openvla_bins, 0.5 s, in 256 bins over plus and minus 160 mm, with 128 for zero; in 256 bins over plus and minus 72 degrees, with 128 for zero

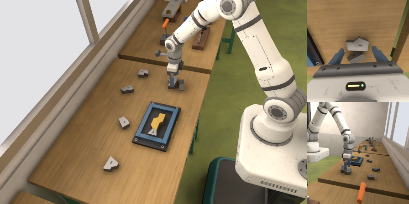R 112 -125 1243, 7 66 75, 31 -73 61, 89. Camera 1720, -7 -66 -75

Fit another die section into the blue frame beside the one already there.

128 136 136 128 128 128 205
